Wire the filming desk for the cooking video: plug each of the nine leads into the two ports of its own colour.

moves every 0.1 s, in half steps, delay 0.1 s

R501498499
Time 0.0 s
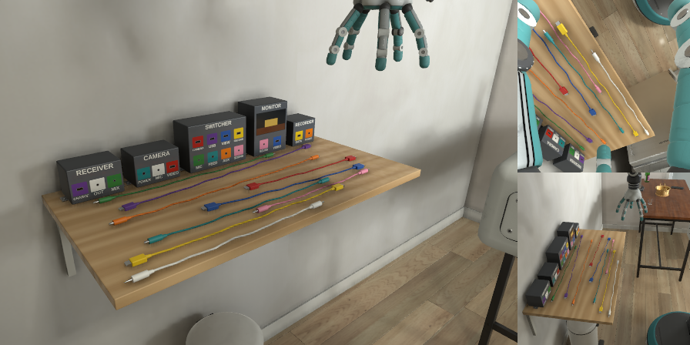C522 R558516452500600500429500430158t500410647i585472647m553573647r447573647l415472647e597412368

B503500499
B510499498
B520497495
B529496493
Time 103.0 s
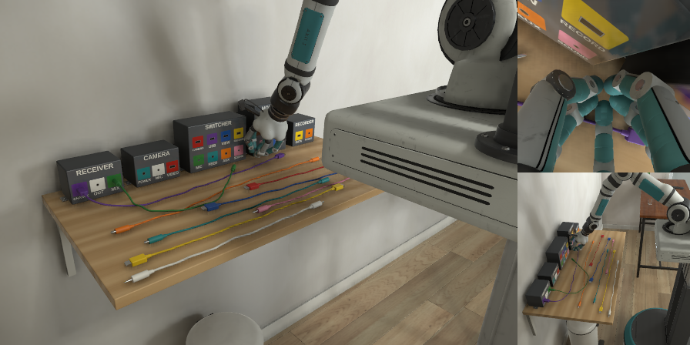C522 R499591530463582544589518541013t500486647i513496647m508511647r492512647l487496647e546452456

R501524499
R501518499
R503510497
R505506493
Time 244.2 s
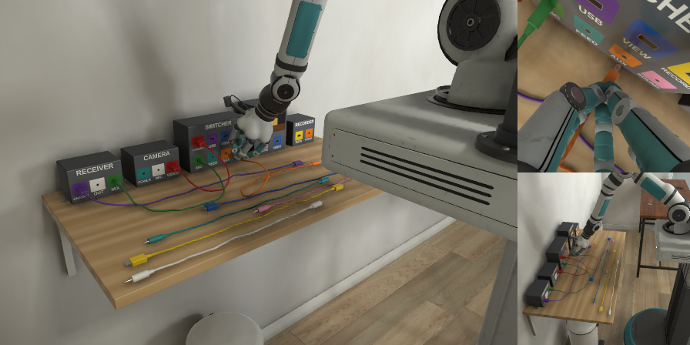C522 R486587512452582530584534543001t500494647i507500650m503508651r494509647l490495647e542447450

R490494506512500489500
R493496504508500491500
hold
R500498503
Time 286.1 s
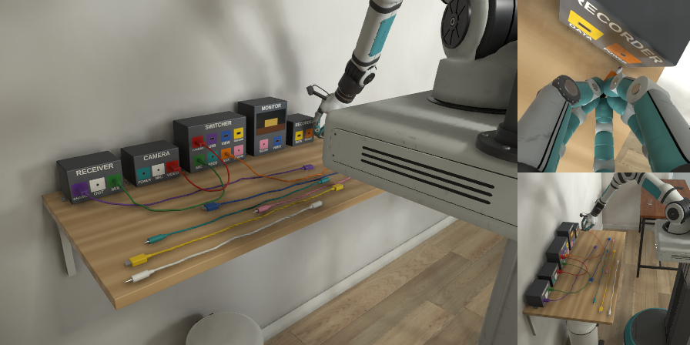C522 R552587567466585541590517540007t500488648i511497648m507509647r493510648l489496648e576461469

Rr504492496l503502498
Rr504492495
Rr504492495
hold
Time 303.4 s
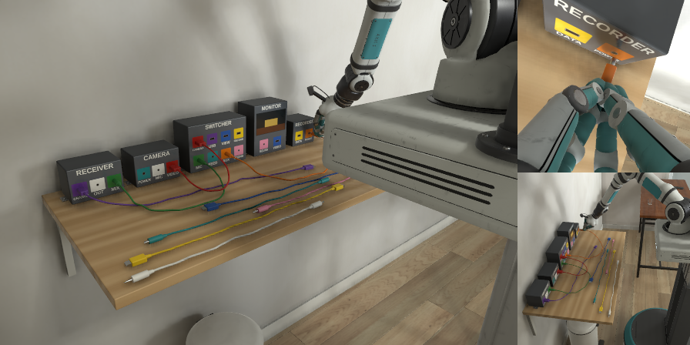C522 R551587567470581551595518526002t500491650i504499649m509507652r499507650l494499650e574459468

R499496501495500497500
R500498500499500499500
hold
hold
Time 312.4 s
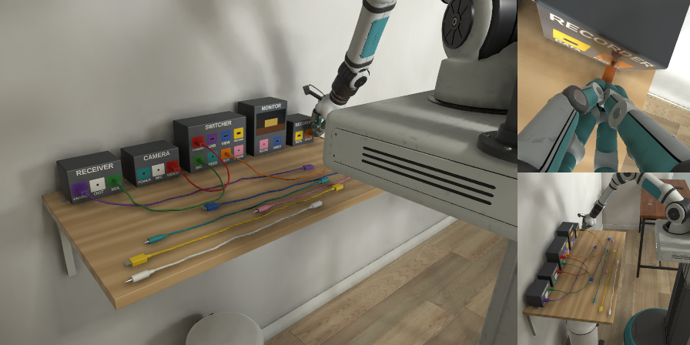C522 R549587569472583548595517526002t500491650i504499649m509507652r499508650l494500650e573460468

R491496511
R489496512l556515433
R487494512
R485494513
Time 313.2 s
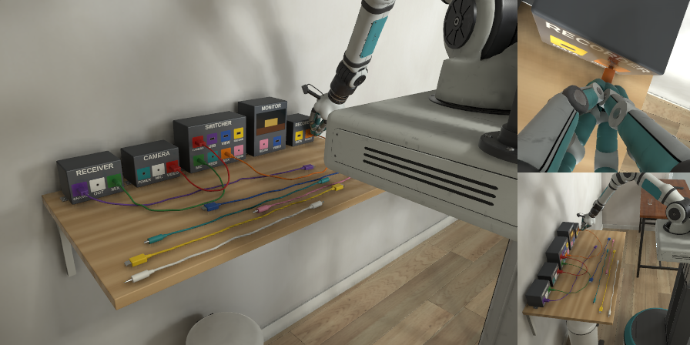C522 R549586569472583548595517525002t500492650i504499649m509507652r500508650l494500650e572461469

Rt500530477i462515467m472462463r520462466l539511466
Rt500524483i471513477m477469474r514468476l531509476
Rt500517489i480510486m483476483r508476485l522506485
Rt500510494i490507494m490485491r502484492l511503493
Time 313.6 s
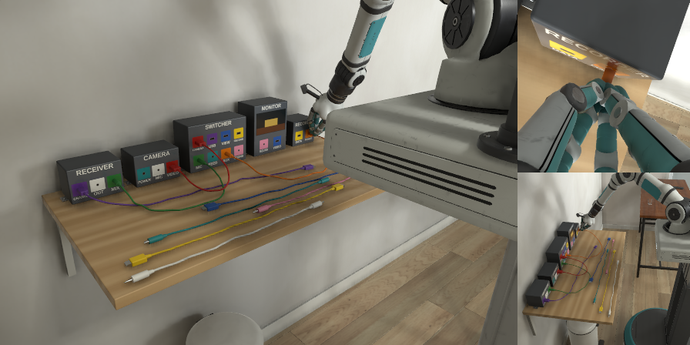C522 R548586570472583548595517526004t500491649i504500649m509508652r498509651l492500650e572462469

Rt500506495i495506496m494488493r499488494l507501495
Ri495507496m494488493
Rm494488493l508502495
R497500500t500507496i497507497r502487495
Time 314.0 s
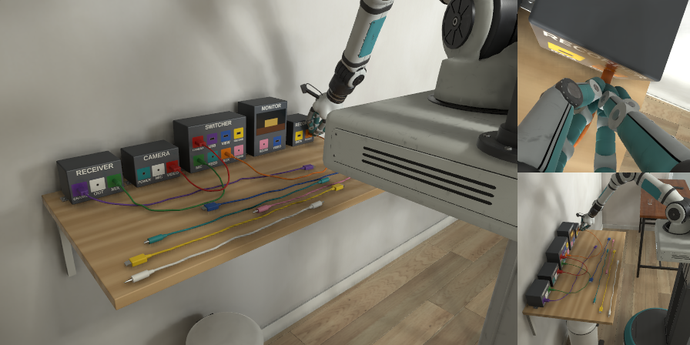C522 R548586571472583549595517526007t500489649i503500649m509509652r496510651l489499650e572462469

R502500493i497507497m495487493r502487495
R505500490t500505497i498507497m496488494r501488495l508502496
R505500490t500497499i506505500m500494497r496495498l500500499
Rt500487499i520500502m507504496r489504497l489497498
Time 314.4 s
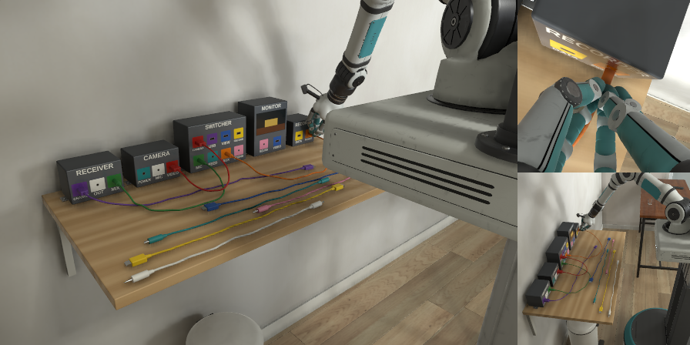C522 R548586570472582549595517526008t500489648i503500648m510509652r496510651l490498650e572461469

Rt500483499i523499499m510508495r486509496l484495497
Rt500488499i523498499m508507495r487509496
Rt500495499i514498498m504504497r492509497l491497499
Rt500501500i505497499m499502499r496506499l497499500
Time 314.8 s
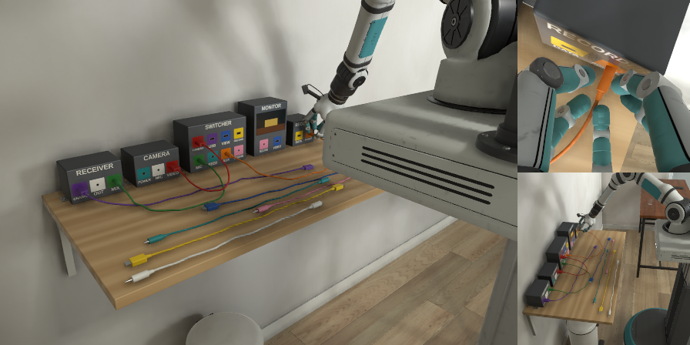C522 R548587569471582549595517526033t500473647i522500648m519516647r485516646l477494647e572461469

Rt500502500i499497499m497502500r500504500l500499500
Rt500502500r502500501l502500500
Rt500502500i499498500m497500500r503498501
Ri499498500
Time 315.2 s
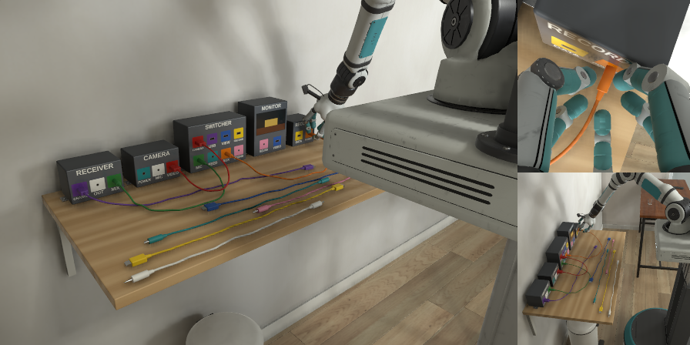C522 R548587569471582549595517526035t500475647i523496647m517518647r484520646l476493647e572461469

Rm498500500l501500500
Rt500501500r501499500l501500500
R502496496i499499500m499500500r501499500
R505492493m499500500l501500500
R506488489t500501500r501500500
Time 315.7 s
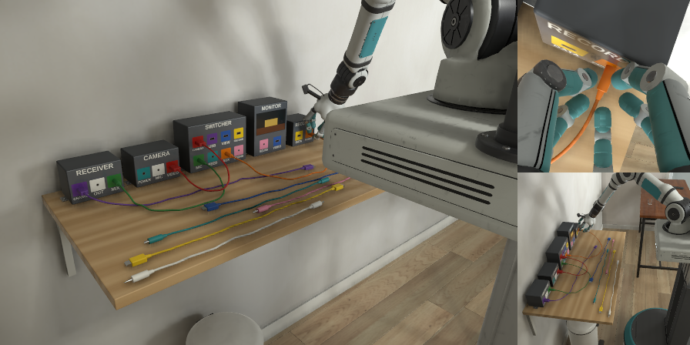C522 R549586569471582549595517526030t500477647i522494647m515518647r486518646l478494647e572461469

R508484485t500502500i498500500m498499500r502499500l502500500
R512476481t500505498i493501497m496495497r504496498l507501497
R514466474500504500500t500501500i499499500m499499500r501499500l501500500
R512462462497508500500i500499500
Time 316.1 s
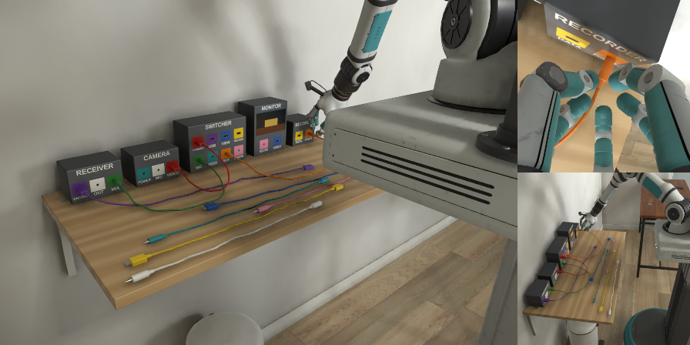C522 R551582566472582549595517526024t500480646i518495646m512516646r488516646l481494646e574457467

R507462454496514501500
R499468445494522502500l499500500
R492476437493530504500
R489484430488536508500
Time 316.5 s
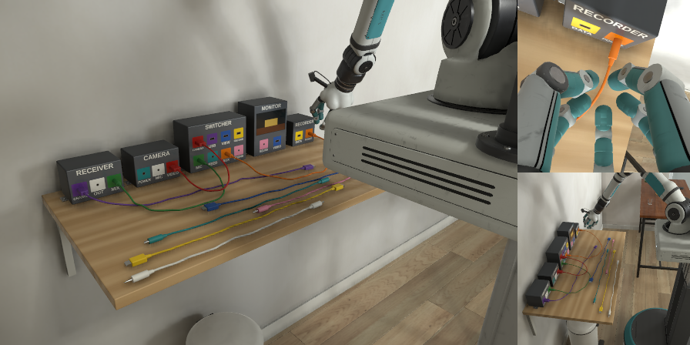C522 R552575556477584550597519512026t500479647i520494646m513517647r488517646l480494647e573446460

R487490434490536509500
R490494455496526504500
R493498471499516499500
R497504473498512494500
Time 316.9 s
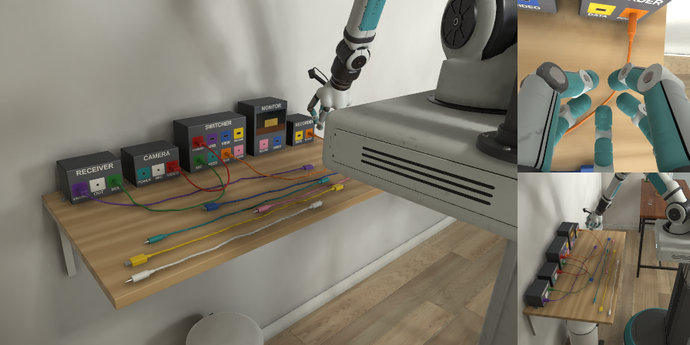C522 R550573545485586550597523489026t500479647i520494646m513517647r488517646l480494646e569438454

R497502473499512493500
R494498478503512495500
R493496483504510496500
R496498480504510496500
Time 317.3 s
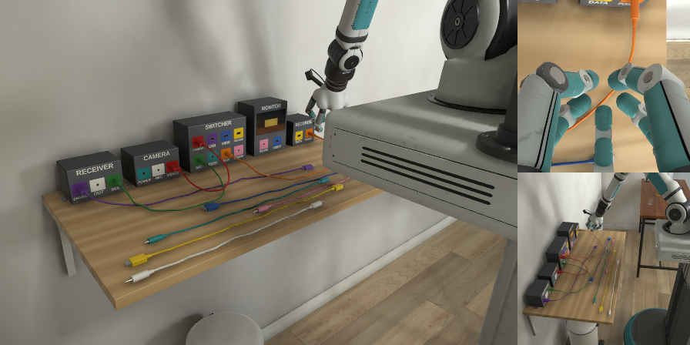C522 R549573541493586550596519480026t500479647i520494646m513517647r488517646l480494646e566436451

R491500460501520499500
R483500432500534506500
R477502414501542507500
R474504411504544502500
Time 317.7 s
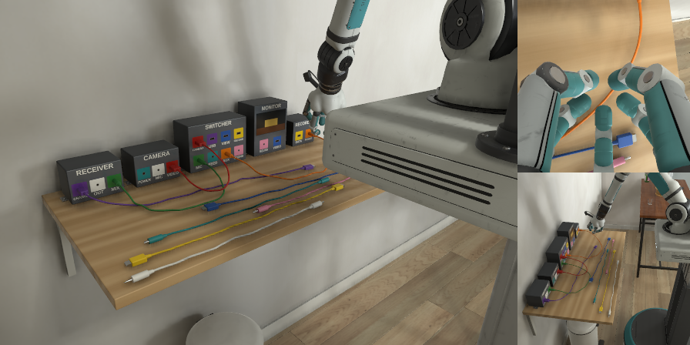C522 R546573530502586552590521463026t500479647i520494646m513517647r488517646l480494646e562434447

R474508411506542498500
R473508409506542495500
R473512409507542493500
R476514412509540489500
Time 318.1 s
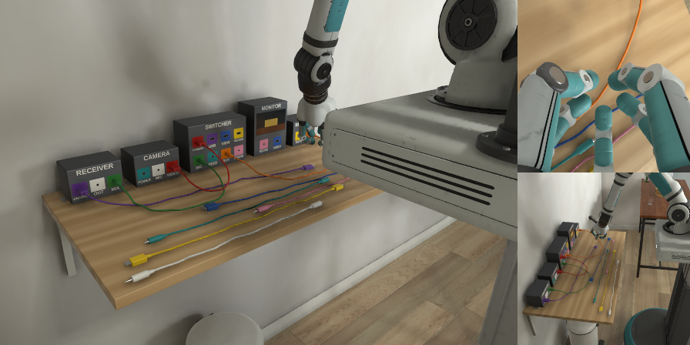C522 R541575511520583552575522437026t500479647i520494646m513517647r488517646l480494646e552431440

R477518414511536488500
R475522415514536485500
R478526421515534484500
R483530435512530484500
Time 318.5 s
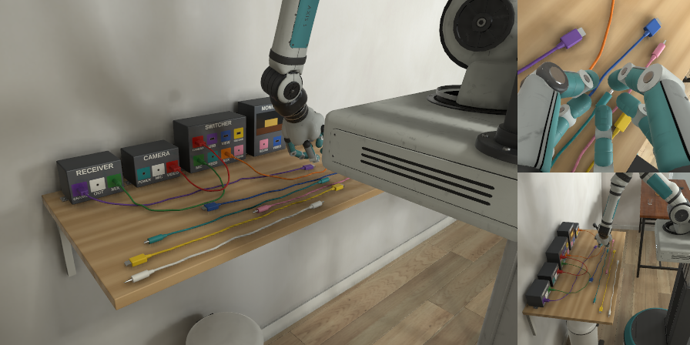C522 R536579492542575551557522421026t500479647i520494646m513517647r488517646l480494646e537435435

R490530450509524486500
R495530464506518489500
R500524479505510493500
R503516489
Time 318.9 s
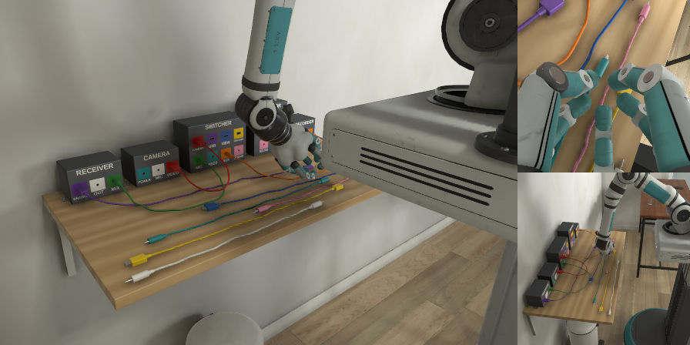C522 R534585482557566548545524414026t500479647i520494646m513517647r488517646l480494646e523445433

R503508497500502500500
R503502500
hold
hold
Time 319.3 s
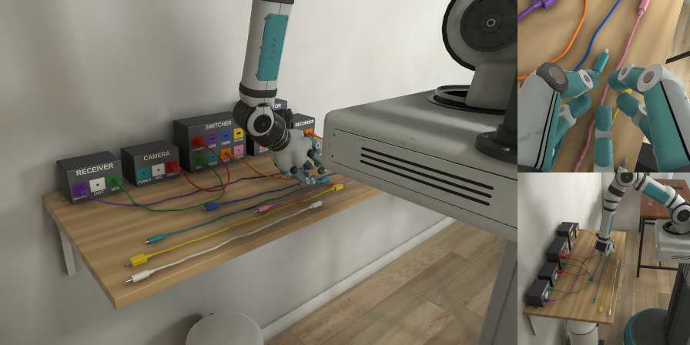C522 R534587481558566548544524414026t500479647i520494646m513517647r488517646l480494646e521448433

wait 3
R504500502
R505500503
hold
hold
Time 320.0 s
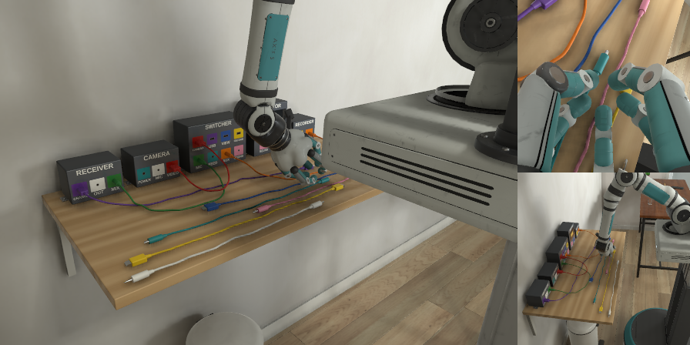C522 R535587482558566548544524413026t500479647i520494646m513517647r488517646l480494646e521448434

hold
R511504506
R519508518
R527514527499500499500
R529516530
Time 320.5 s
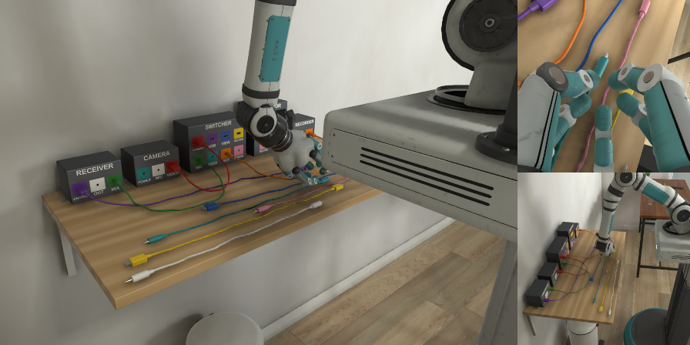C522 R536588483558566548544524414026t500479647i520494646m513517647r488517646l480494646e522449436

R523518523
R513518512
R508516503
R504512499t500502500i499500500m499499500r501499500l501500500
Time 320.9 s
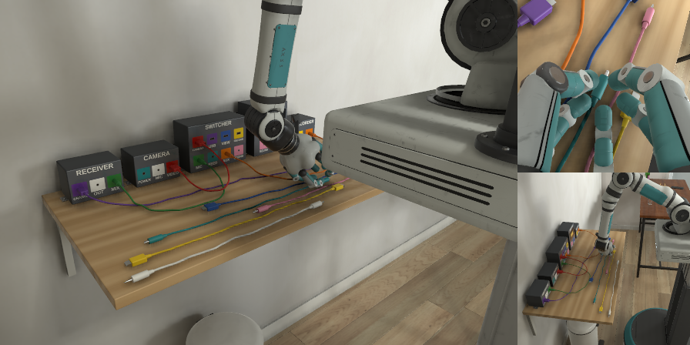C522 R541592489559566547544523413026t500479647i520494646m513517647r488517646l480494646e523453441

R503510500t500506499i496501500m497496500r502497500l504502500
R504510502t500506500r501497501
R506510500t500505500i496502500m497496500r500497501l502503501
Rt500505500i495502500m496496500r500496501l502503501
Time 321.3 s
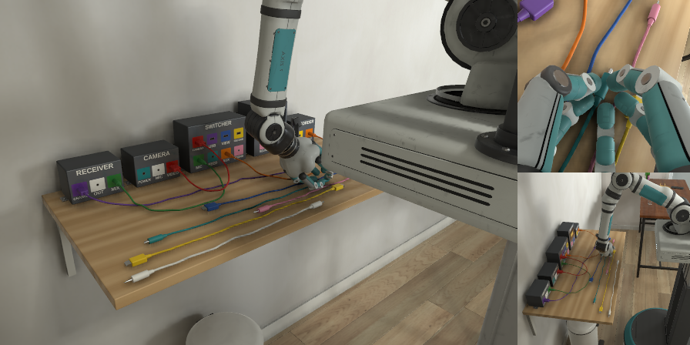C522 R540594488558566547544523413018t500483646i517494647m511514647r492515646l485493646e523454441

R506508500t500505500m497496500r500496501l502503501
R507508502t500505500i495501500m496496500r500495501l502504501
R506508500t500506500i495502500m496495500r500495501l503504501
R506508500t500507499i495502500m495495499r501494500l504504500
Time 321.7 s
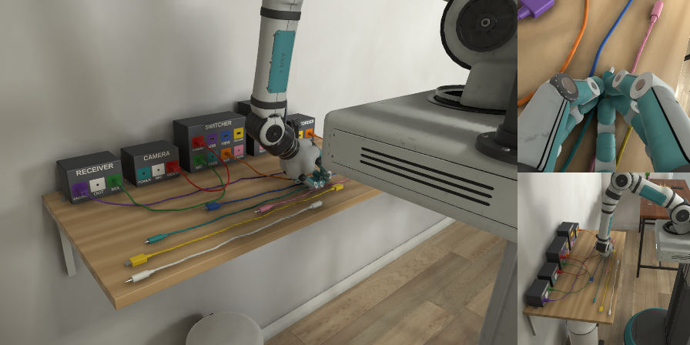C522 R540595488558566547544523413009t500488647i513496647m509511648r495511647l489494647e523455442

R506508500t500508498i494502499m494493500r502493501l505504499
Rt500509498i492503501m493492499r503492501l507505501
Rt500510498i491503500m492491498r503491499l507505501
Rt500511497i489504498m491491496r503491497l509505499
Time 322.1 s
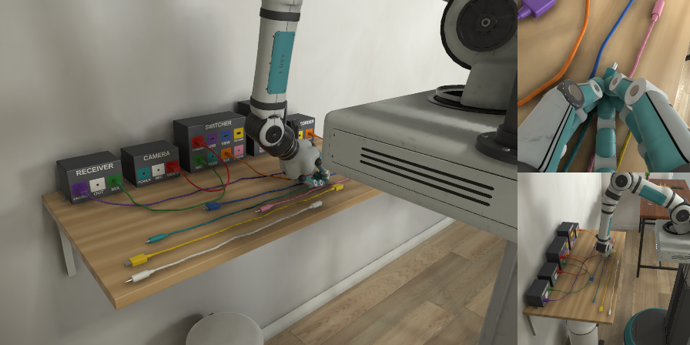C522 R540595488558566548545523413006t500489650i511496650m509509651r497509650l491495649e522455442

Rr503491496
R508508501t500520489i478508488m483481487r510481489l519508489
R508504501t500535477i459514468m471464468r522464470l538515469
R508498501t500533479i463513472m473467471r520467473l535514473
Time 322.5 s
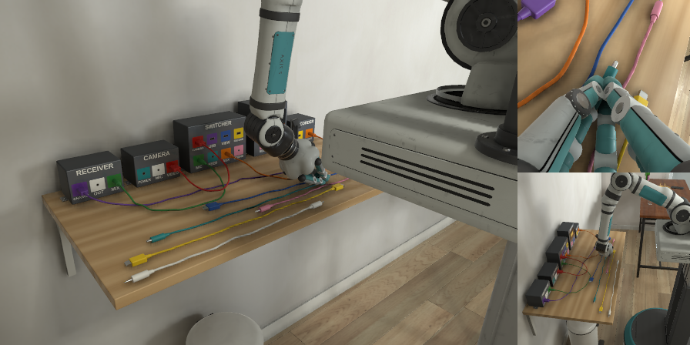C522 R540595489559565548545523414005t500489652i508497651m509508652r498509651l493496651e522455442

R507492499t500528482i467511476m475470475r518471477l532510477
R506484498t500528482i466511475m475469474r519470476l533510476
R501474499t500529481i465511474m475468472r520468474l534510474
R501470499t500530481i464511473m474467471r521467473l536510473
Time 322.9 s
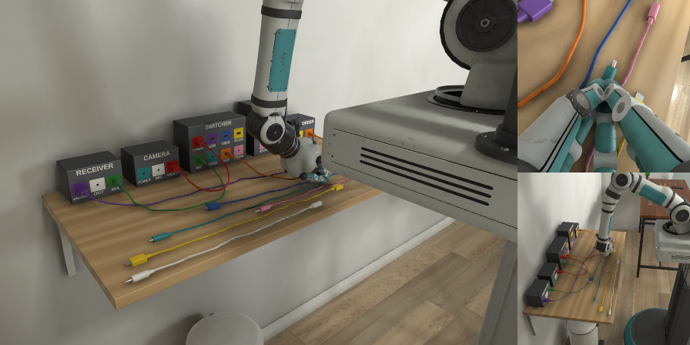C522 R541593489559566547544523413002t500492650i507498651m508508652r498507651l493499650e523454441

R503472500t500530480i463512472m473466470r521466472l537510472
R503476500t500531479i462512470m473465468r522466470l538511470
R503486500t500532478i461512469m472464467r522465469l539511469
Rt500533478i460513468m471464466r523464468l540512468
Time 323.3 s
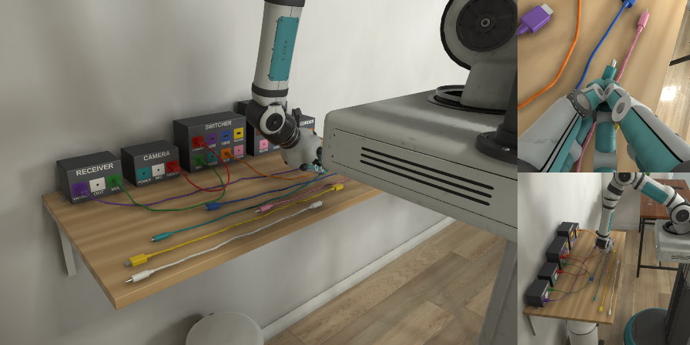C522 R541588489559566547545523413001t500492650i507498651m508507652r498507650l493499650e525449439

Rt500534476i459513466m471463464r523463466l540512466
Ri458514465m470462463r524463465l542513465
Rt500535474i457514463m469461461r524462463l543513463
Rt500536474i456514462m469461460r525461462l543513462
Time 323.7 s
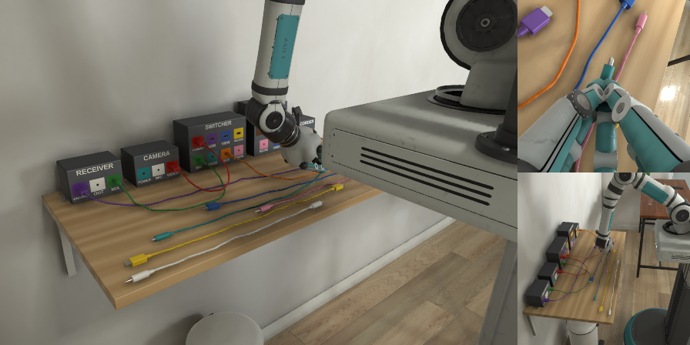C522 R541587489559566547544523413001t500492650i507498651m508507652r499507650l493498651e526448439

Rt500536473i455514460m468460458r525460461l544513460
Rt500537472i455515459m467459457r525460459l545514459
Rt500538471i454515457m467459455r526459458l546514457
Ri453515456m466458454r526458456l547514456
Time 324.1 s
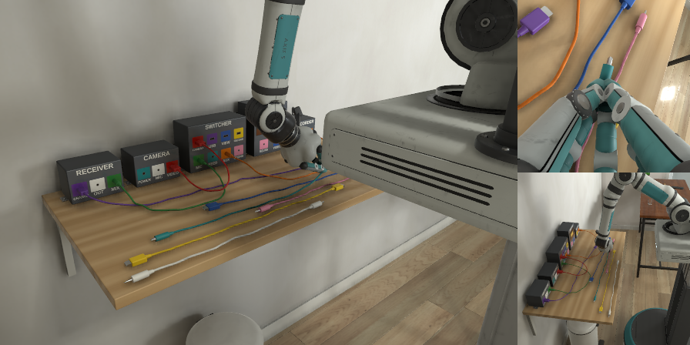C522 R541587489559566547545523413001t500492650i507498651m508507652r499507650l493499650e525448439

Rt500539470i452515454m466457452r527457455l547514455
Rt500539469i452515453m465457451r527457453l548514453
Rt500540468i451516451m465456449r527456452l549514452
Rt500541467i450516450m465456447r528456450l549515450
Rt500541466i450516448m464455446r528455449l550515449
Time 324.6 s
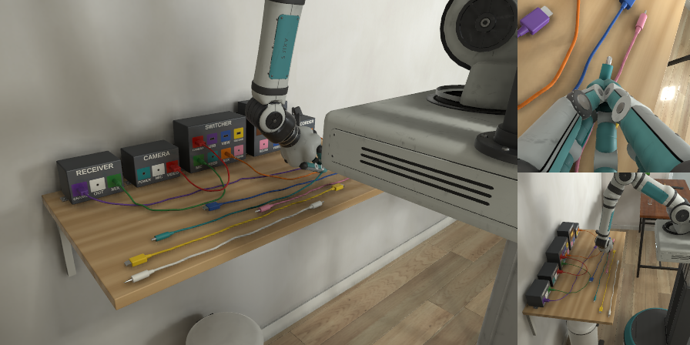C522 R541587489559566547545523413001t500492650i507498651m508507652r499507650l493499650e525448439

Rt500542465i449516447m464455444r529455447l550515447
Rt500542464i449516445m463454442r529454445l551515445
Rt500543463i448517443m463454441r529454444l552515444
Rt500543462i448517442m463453439r529453442l552515442
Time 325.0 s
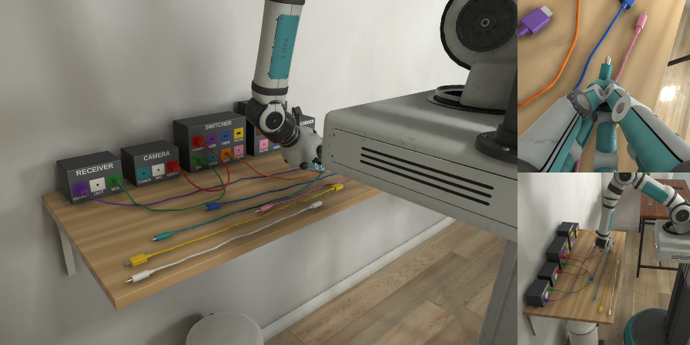C522 R541587489559566547545523413001t500493650i507498651m508507652r499507650l493499650e525448439

R501496499t500544462i447517441m462453438r530453441l553515441
R500492500500498503500t500544461i447517439m462452436r530452439l553515439
R491484502494496505500t500545459i446517437m462452434r530452437l553516437
R481478503488492511500i446517436m461452433r530452436l554516436
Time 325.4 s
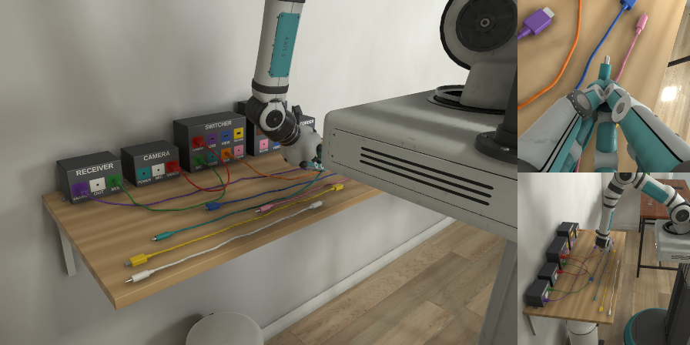C522 R540586489558566548545523414001t500493650i507498650m509507652r500507650l494499650e526448438

R471476504481486514500t500546458i445517434m461452431r531451435l554516435
R466478504475482517500t500546457i445517433m461451430r530451433l554515433
R463480506475480520500
R460486506475476520500
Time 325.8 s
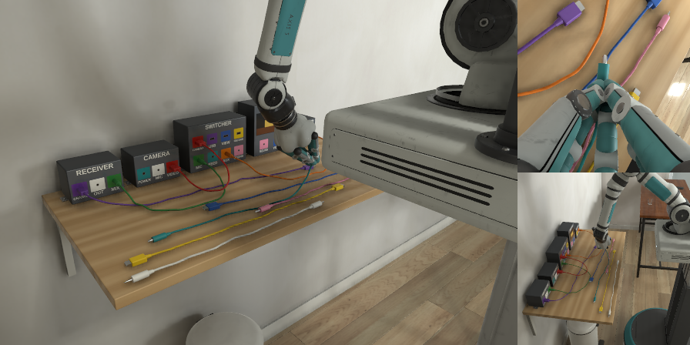C522 R533582489545579542553515416001t500493650i507498651m509507652r500507650l494499650e532440435

R458490507476472521500
R454492509477468523500r530451434
R454494509482468522500
R457496509486468520500l554515434
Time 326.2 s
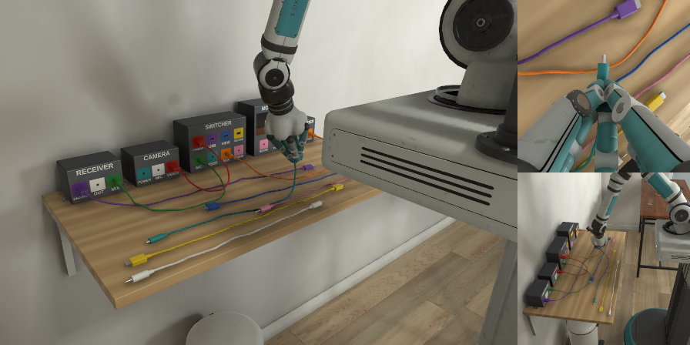C522 R522580491524591535568510427001t500493650i507498651m509506652r500507650l494499650e538434434

R456498507489466521500
R453498510493464522500
R453500510497462521500
R455502510500464518500
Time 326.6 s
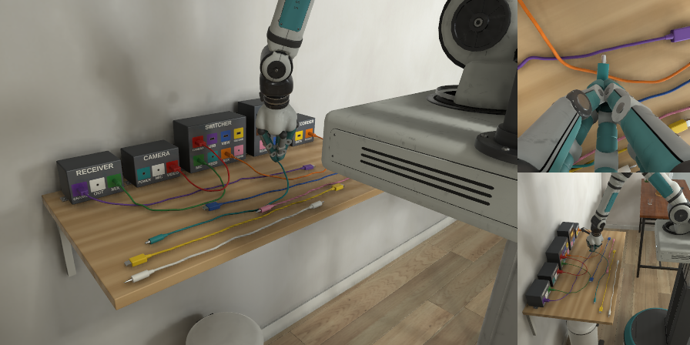C522 R511580492501595531582517446001t500493650i507498651m509506652r500507650l494499650e541432434

R455504510502464514500
R452504513505464512500
R448506514508462515500
R447510515509462522500
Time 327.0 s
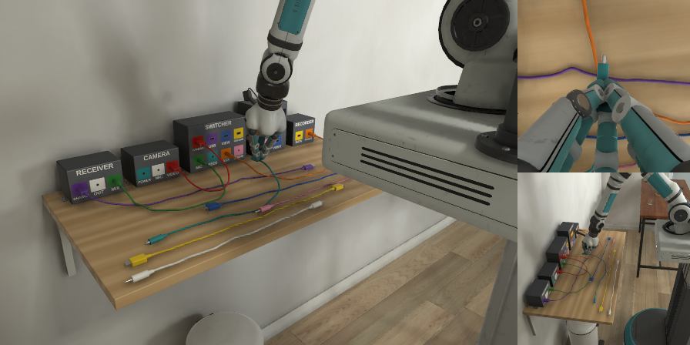C522 R499582495483593531592527471001t500493650i507498651m509506652r500507650l494499650e541433436

R447510518510464523500
R449510521513466521500
R453510523515472516500
R459512523512478513500
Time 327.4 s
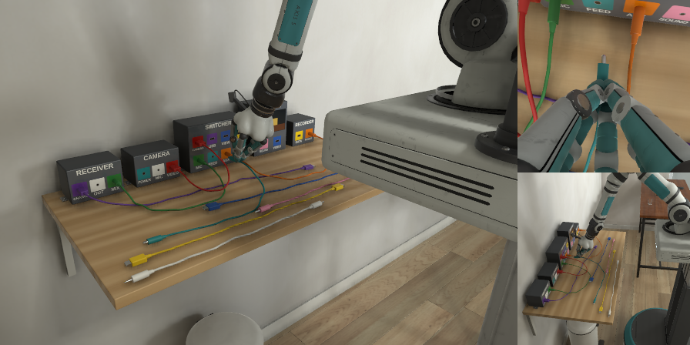C522 R487584499461587531591542498001t500493650i507498651m509506652r500507650l494499650e540438441

R468512521508484509500
R475510520507492505500
R484504515505496503500
R493502507
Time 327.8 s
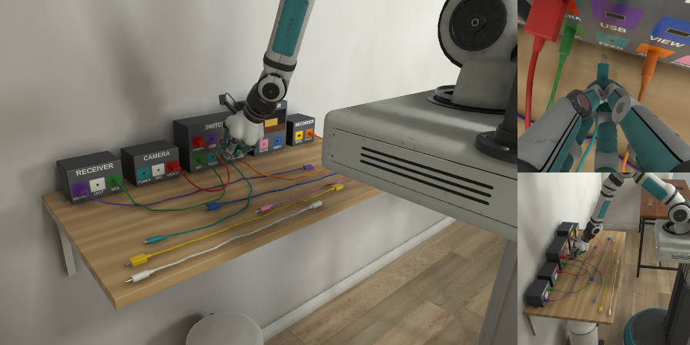C522 R479587504453583532588546510001t500493650i507498651m509506652r500507650l494499650e537444445

R498500504
hold
hold
R503498497499500501500
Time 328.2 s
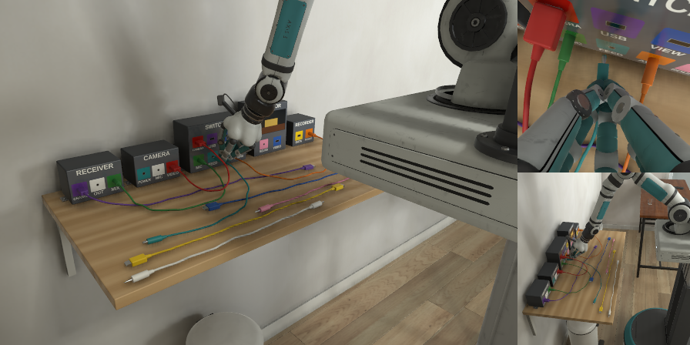C522 R478587505453582532588546510001t500493650i507498651m509506652r500507650l494499650e536445446

R503498500494504502500
R500498503490510504500
R500496506483516505500
R498496507478520506500
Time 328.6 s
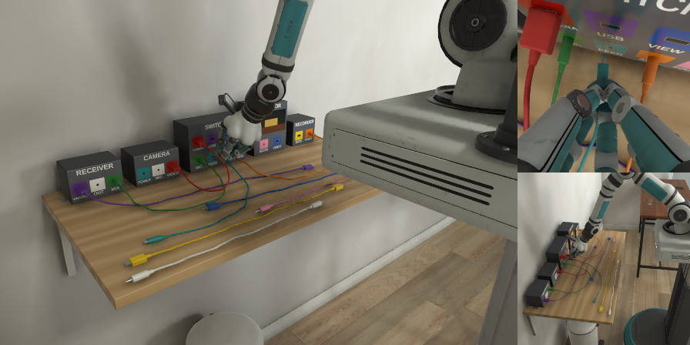C522 R478587505453583530587549503001t500493650i507498651m509506652r500507650l494500650e537446446

R500496506480518507500
R500498503484514506500
R501498501490508504500
hold
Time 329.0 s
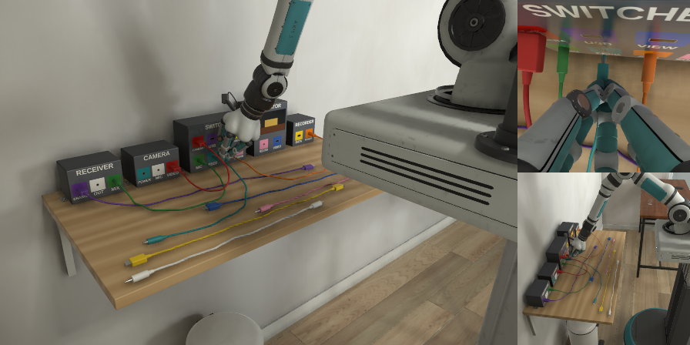C522 R477587506453585524585551486001t500493650i507498651m509506652r500507650l494500650e537446447

hold
R500496500501502499500
R499496501
R498498504
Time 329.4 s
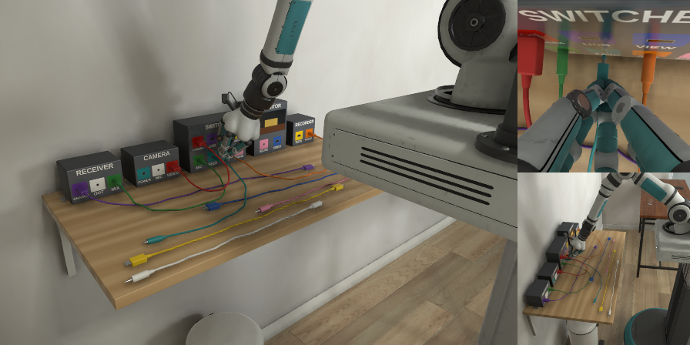C522 R477587506453585524585551485001t500493650i507498651m509506652r500507650l494500650e537446447

R497498505
R497498505
R497498505
hold
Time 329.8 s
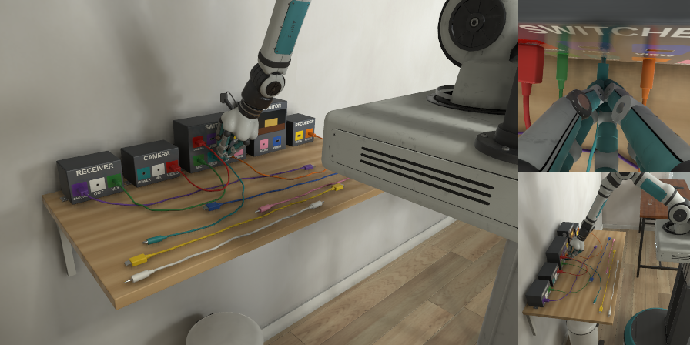C522 R476587507454585524585551485001t500493650i507498651m509506652r501507650l494500650e537447448

hold
hold
R497498505
R495498507
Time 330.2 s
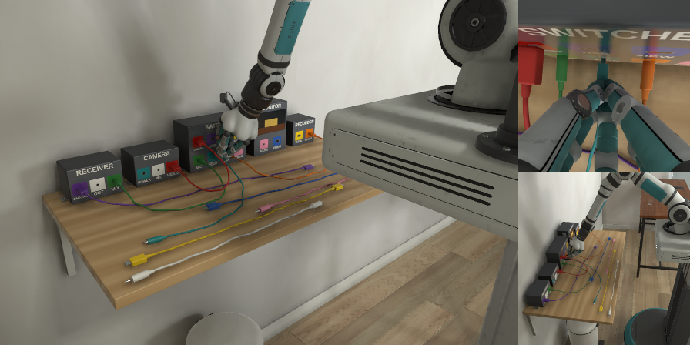C522 R476587507454585524585550485001t500493650i507498651m509506652r501507650l494500650e537447448

R494498508
R492498509
R492498509l555513434
R492498512
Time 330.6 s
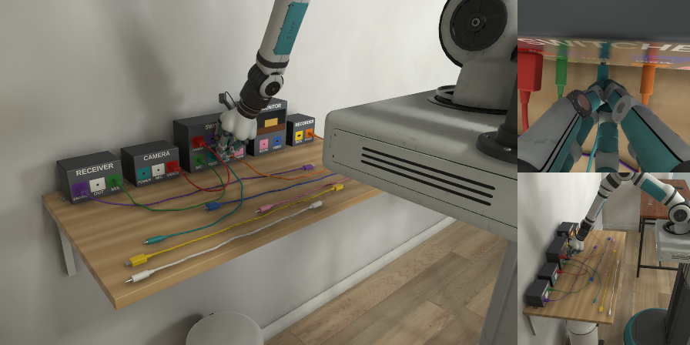C522 R475587508454585524585550485001t500494649i507498651m511506652r502507649l493502650e537448448

R492496512l555511434
R491496514t500544458
Rr527452436
hold
